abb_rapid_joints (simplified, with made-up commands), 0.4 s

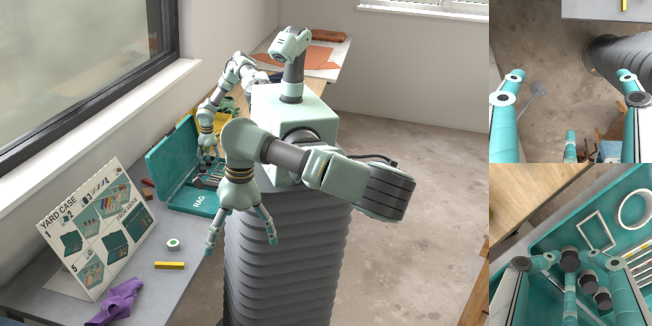R joints 70 97 -128 89 -89 40 70, 145 -632 36, -3 6 -100, 13 99 5, 32, tips 0 -25 146, 20 11 147, -21 11 147. L joints 2 111 23 134 -95 112 -78, 269 362 447, 0 0 -100, 0 -100 0, 142, tips 0 82 147, 71 -41 147, -71 -41 147. Torso joints 492. Base. Camera 470 1083 1079, -24 -82 -52, -97 26 4
T_ROB_R: MoveAbsJ [69.8,97.4,-128.4,89.0,-89.0,39.8,70.2], v10, fine, tool0;
T_ROB_R: g_MoveTo 31.9;
T_ROB_R: Set_thumb [0.0,-24.6,146.2];
T_ROB_R: Set_index [20.5,10.9,146.5];
T_ROB_R: Set_middle [-21.2,11.5,146.8];
T_ROB_L: MoveAbsJ [1.7,111.0,22.9,133.8,-94.7,112.2,-78.3], v10, fine, tool0;
T_ROB_L: g_MoveTo 142.1;
T_ROB_L: Set_thumb [0.0,82.0,146.6];
T_ROB_L: Set_index [71.1,-41.1,146.5];
T_ROB_L: Set_middle [-71.1,-41.1,146.5];
Set_torso [491.5];
Set_base [0.0,0.0,0.0];

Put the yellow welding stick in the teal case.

T_ROB_R: MoveAbsJ [69.8,99.1,-126.1,90.3,-91.3,42.4,70.2], v30, fine, tool0;
T_ROB_R: g_MoveTo 35.8;
T_ROB_R: Set_thumb [0.0,-25.8,146.2];
T_ROB_R: Set_index [22.7,12.7,146.5];
T_ROB_R: Set_middle [-21.9,12.0,146.8];
T_ROB_L: MoveAbsJ [1.7,110.9,22.8,133.8,-94.7,112.2,-78.3], v10, fine, tool0;
Set_base [0.1,0.0,0.0];
